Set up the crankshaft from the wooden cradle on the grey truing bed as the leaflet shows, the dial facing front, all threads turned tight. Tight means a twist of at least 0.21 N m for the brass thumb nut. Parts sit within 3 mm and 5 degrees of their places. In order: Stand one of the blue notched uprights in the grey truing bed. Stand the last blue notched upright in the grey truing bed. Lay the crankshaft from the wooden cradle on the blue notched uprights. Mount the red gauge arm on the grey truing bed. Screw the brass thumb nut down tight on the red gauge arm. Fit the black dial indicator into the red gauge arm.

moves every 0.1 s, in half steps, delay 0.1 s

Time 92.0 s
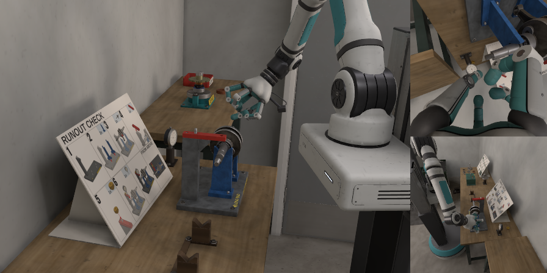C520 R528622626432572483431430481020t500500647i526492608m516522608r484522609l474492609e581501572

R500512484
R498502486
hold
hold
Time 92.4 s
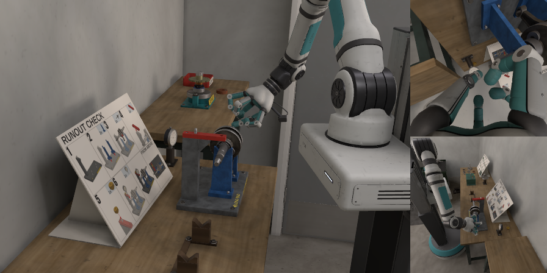C520 R528625624431570484432429484020t500500647i526492608m516522608r484522609l474492609e581501572

hold
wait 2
R500498496
R498498494
hold
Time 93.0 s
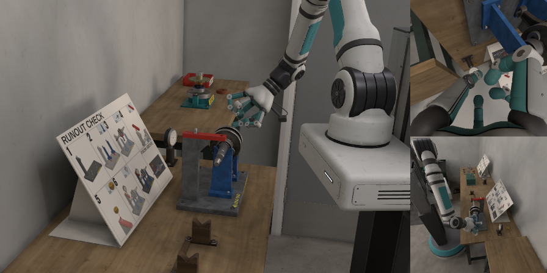C520 R528625624431570484431429484020t500500647i526492608m516522608r484522609l474492609e581501572

hold
R500498496
R500498488
R498498478500502498500
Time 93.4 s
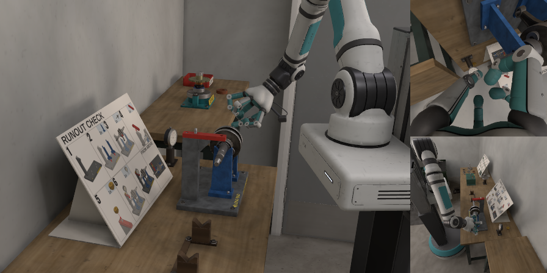C520 R528625624431570484431429484020t500500647i526492608m516522608r484522609l474492609e581501572

R496498478
R496498484
R498498488
R498498488
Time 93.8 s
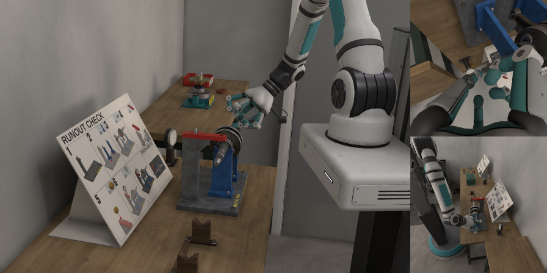C520 R527625620431571484431430484020t500500647i526492608m516522608r484522609l474492609e580499569

R498500490
R498500488
hold
hold
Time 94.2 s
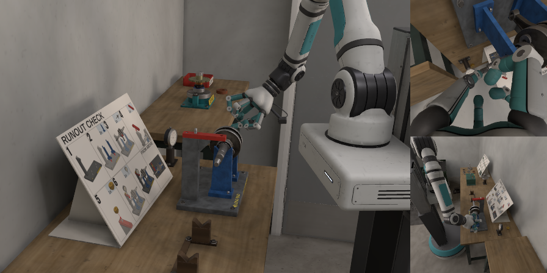C520 R527625619431571485431430485020t500500647i526492608m516522608r484522609l474492609e580499568

R500500498t500500499
R502500506
R504498512
R504498516
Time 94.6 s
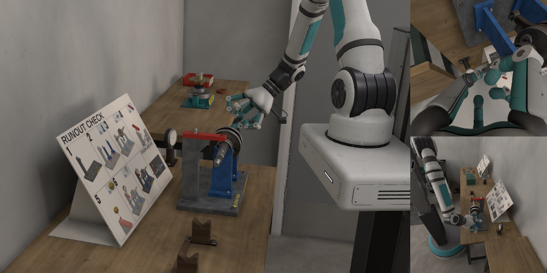C520 R527625620431571484431430484020t500500646i526492608m516522608r484522609l474492609e580499569

Rt500500501
hold
R500498498
hold
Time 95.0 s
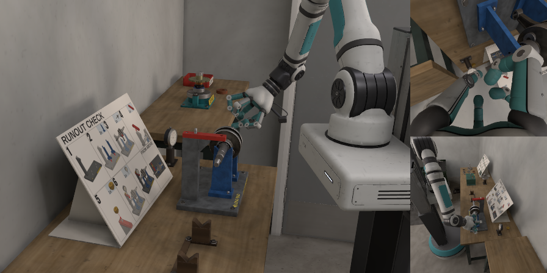C520 R528625622431571484431430484020t500500647i526492608m516522608r484522609l474492609e580500570

hold
R500498496
R498498494502498502500
R498498492
R498500488
R498498488
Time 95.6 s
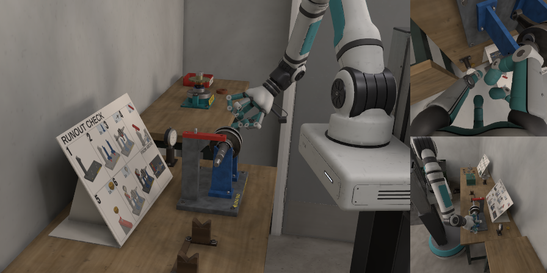C520 R527625621431571484431429483020t500500647i526492608m516522608r484522609l474492609e580499570

R498498488
R498500488
R498500490
Rt500499500
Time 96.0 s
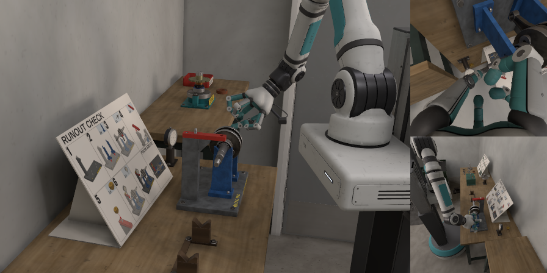C520 R527625619431571484431429483020t500500647i526492608m516522608r484522609l474492609e580499569

hold
R500498500
R502498506
R504500514
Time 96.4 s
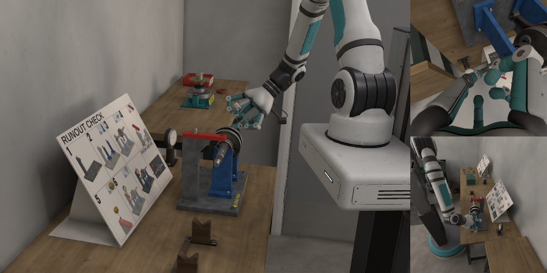C520 R527625619431571484431429483020t500499647i526492608m516522608r484522609l474492609e580499569

R504500516t500501500
hold
hold
R500498498
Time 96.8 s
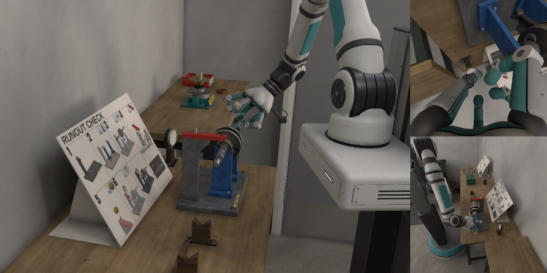C520 R527625622431571484431429483020t500500647i526492608m516522608r484522609l474492609e581500570

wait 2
R500498496
R500498494498502498500
R498498492
R496498488500500500500
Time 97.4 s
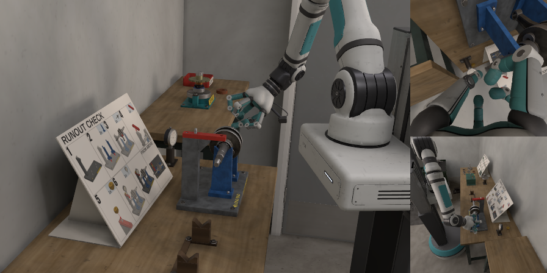C520 R528625621431571484431430485020t500500647i526492608m516522608r484522609l474492609e581500570

R498498486
R498498488
R498500488
R498500488
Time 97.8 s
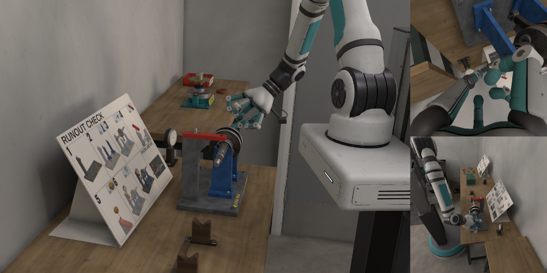C520 R527625619431571484431429484020t500500647i526492608m516522608r484522609l474492609e580499569

Rt500499500
hold
R500498500
R504498510
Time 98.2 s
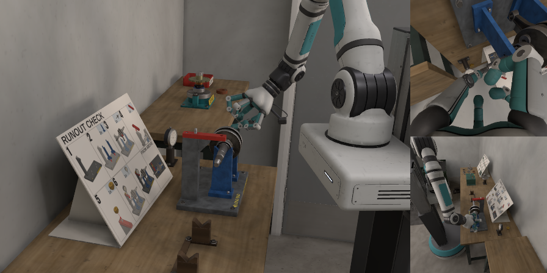C520 R527625618431571484431429484020t500500647i526492608m516522608r484522609l474492609e580499568

R504500516
R504500516
Rt500501500
hold
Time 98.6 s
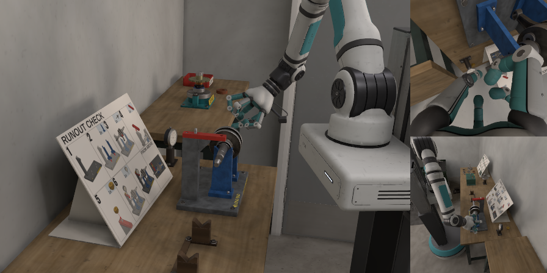C520 R528625622431571484431429484020t500499647i526492608m516522608r484522609l474492609e580500570

R500498498
hold
R502496500
R518482506
R534464514
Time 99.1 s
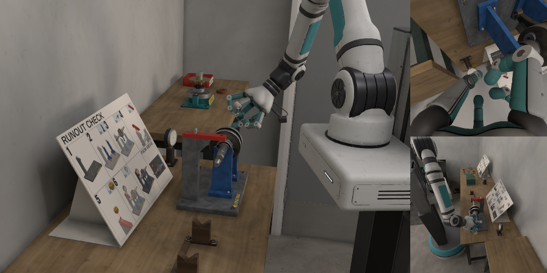C520 R528624622431571484431429484020t500500647i526492608m516522608r484522609l474492609e581499570

R540458518
R538462516
R522476510
R506492502
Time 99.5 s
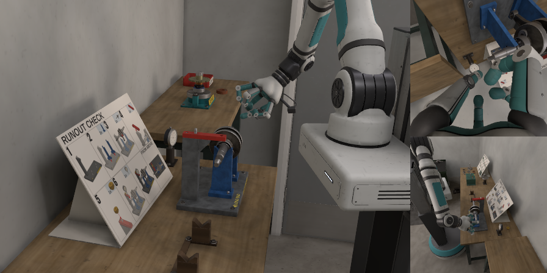C520 R536617626431571484431429484020t500500647i526492608m516522608r484522609l474492609e585497567

hold
hold
R500498498t500499500i500500501
Rt500486505i503499511m502503511r498503511l497499511
Rt500457510i519494531m512516531r488516531l481494531
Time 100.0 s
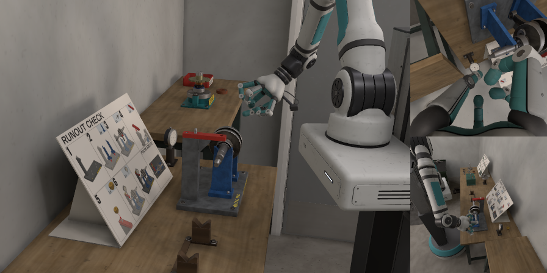C520 R537616626431571484431429484020t500500647i526492608m516522608r484522609l474492609e585497567

Rt500434506i544486537m527537538r473538537l456486537
Rt500427495i553483526m533545526r467545526l447483526
Ri538487509m524533509r477533509l462487509
Rt500474492i521493499m514519499r487518499l478493499
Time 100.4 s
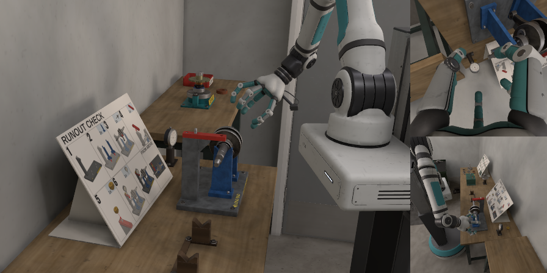C520 R537616626431571484431429484135t500426653i573477648m544561649r455562649l428477649e585497567

Rt500491496r495507498
hold
R496496498502498500500t500502500i499500500m499499500r501499500l501500500
R482480498504494500500t500506500i495502500m497495500r503496500l506502500
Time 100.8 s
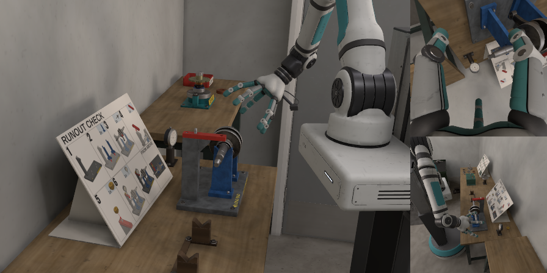C520 R537616626431571484431429484158t500410647i584473647m553573647r448572647l415472647e585497567

R464460496506490498500t500509500i492503500m495493500r505493500l509503500
R444444496512484496500t500510499i490503499m494492499r506492499l510503499
R430436500516478494500t500509499i490503499m494492499r506491499l509503499
R426438504518474492500t500507500i490503500m494492500r506491500l509503500
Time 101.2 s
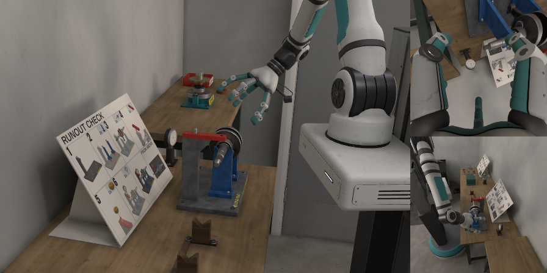C520 R529608626434573483432431475145t500420647i576476647m548565647r453565647l424475647e582494562

R426446506520472492500t500506500i490503500m494492500r506492500l510503500
R424454508520472492500t500506500i489503500m493491500r507491500l511504500
R422460512520472492500t500507500i489504500m493491500r507491500l511504500
R420470514520472492500t500507500i489504500m493491500r507491500l511504500
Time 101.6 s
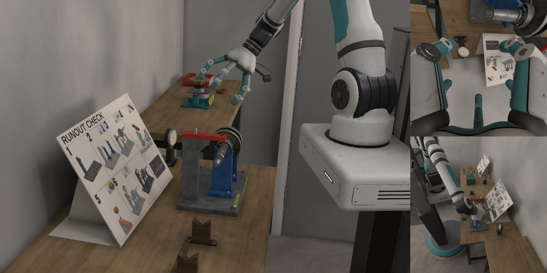C520 R513597627443580481435441452122t500429647i564479647m540555647r460554647l436479647e576492558

R416478516520472490500t500508500i489504500m493491500r507491500l511503500
R412490516520472488500t500508500i489504500m493490500r507490500l511503500
R410500518518472488500t500509500i489503500m493490500r507490500l511503500
R412514518518472488500t500509500i489503500m493490500r507490500l511504500
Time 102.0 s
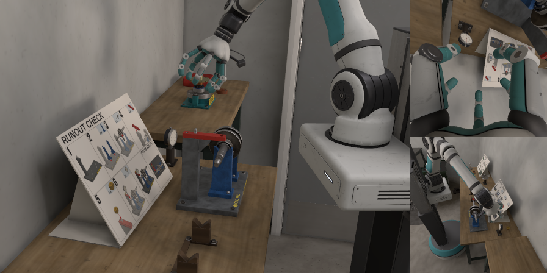C520 R494592631454587482444455430097t500438647i551484647m532545647r469544647l449483647e566496560

R416528516518474488500t500509500i494502500m494491500r506492500l510503500
R422540512516474488500t500509500i495502500m497496500r503496500l505502500
R430548510516472488500t500510500i496501500m497496500r502497500l504501500
R438554506516470486500t500511500
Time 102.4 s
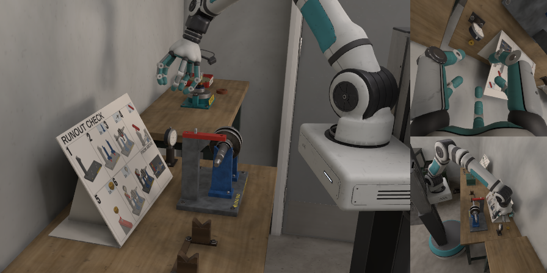C520 R476598635466593485457470415074t500449647i541487647m525534647r476534647l460487647e553506566

R446556502516472486500t500507498i489504497m493490497r507490497l512504497
R452560500516472484500t500501500i499500500m500499500r500499500l501500500
R456562498516470484500t500501500
R460566496514470484500t500501501m503504501r497504501
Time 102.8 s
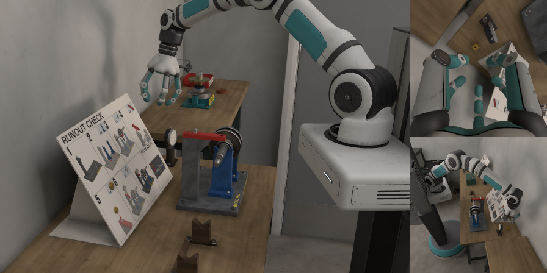C520 R463612636481598490475485404058t500459646i534489645m521528645r479528645l467489645e540520570

R464572494514470486500
R466580490512472486500i501500500
R468584486510474486500l499500500
R476580486508482490500
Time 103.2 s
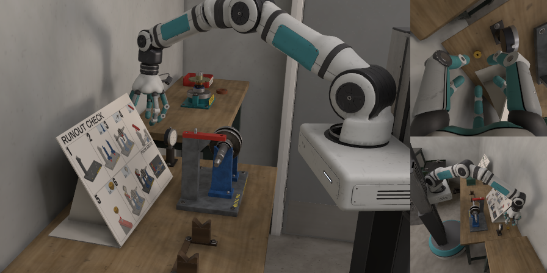C520 R455628635495600496497496400064t500460647i538487647m524532646r477532646l463487647e529535571

R484568488506490496500
R492548492504494500500
R498532494
R500514496500500500500
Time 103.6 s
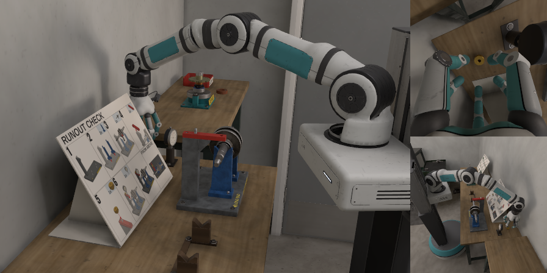C520 R450644633500600500507500400064t500460647i538488646m524532646r476532646l462487647e524546571

hold
R502498498
hold
hold
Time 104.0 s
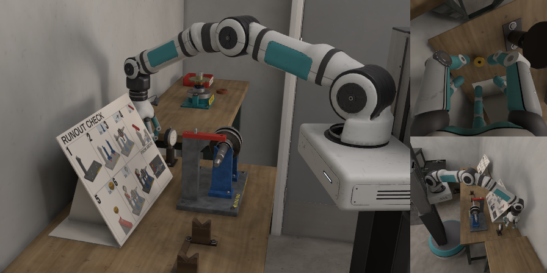C520 R450646633500600500507500400064t500460647i538488646m524532646r476532646l462487647e523548571

hold
R504496500
hold
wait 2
R504524496t500504500i497501500m498497500r502498500l503501500
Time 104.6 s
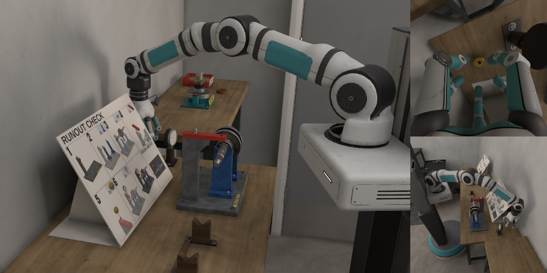C520 R450646633500600500507500400064t500460647i538488646m524532646r476532646l462487647e523547571

R506550496500502500500t500507500i494502500m496495500r504495500l507502500
R506558498t500510500i491503500m494492500r506492500l510503500
R502548498t500505500i496502500m497496500r503496500l505502500
R502536498t500505500i495502500m497496500r503496500l505502500
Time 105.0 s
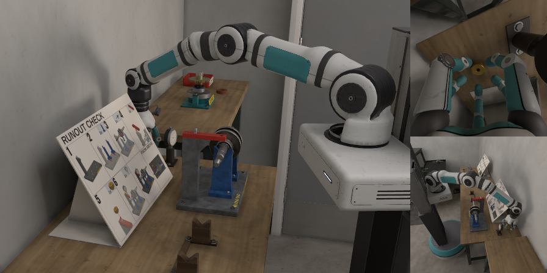C520 R451656633500600500506500400049t500468647i532490647m520527647r481527646l469490647e523553572

R502522498t500502499i497501499m498498499r502498499l503501499
R502508498t500506498i491503497m495493497r505493497l509503497
R502500498t500501500i498500500m499499500r501499500l501500500
Rt500503499i497501499m498497499r502497499l504501499
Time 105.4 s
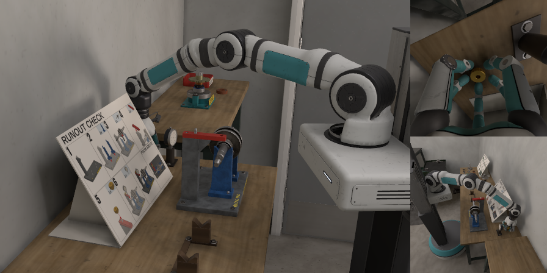C520 R451661633500600500506500400038t500473645i526492645m516522645r484522645l475492645e522557572

Rt500498501i502499502m501502502r498502502l497499502
Rt500500501i501500501m501501501r499501501l499500501
Rt500503501i498501501m499498501r501498501l502501501
R502498498i496501500m497496500l504502500
Rt500505500i496501500r503497500l505502500
Rt500505500i495501500m497496500r503496500l505502500
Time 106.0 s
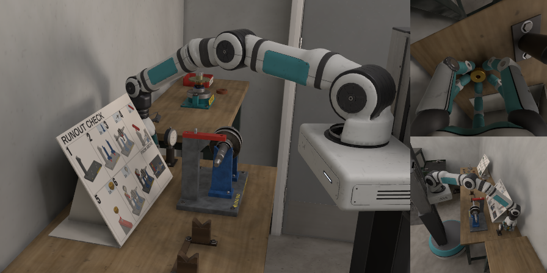C520 R451661633500600500506500400033t500476647i524492646m514520646r485520646l477493647e522557572

Rt500505500i496501500m497496500l505501500
Rt500505500i495502500m497496500r503496500l505501500
Rt500500499i495502500m497496500r503496500l501500500
Rt500499499i495502500m500500499r500499500
